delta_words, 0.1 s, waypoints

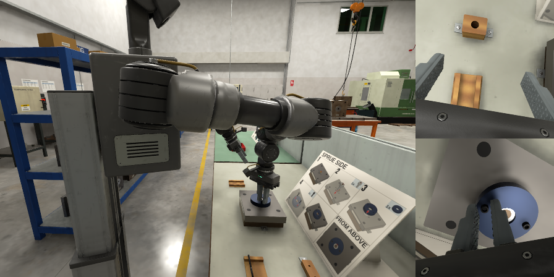R 225 419 693, 0 100 1, -59 -1 81, 16. L 206 342 988, 57 82 -8, -13 -1 -99, 98. Base. Camera 515, 0 23 97, 100 0 0

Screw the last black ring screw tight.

R up 1 ccw 17 L right 0 B500500500
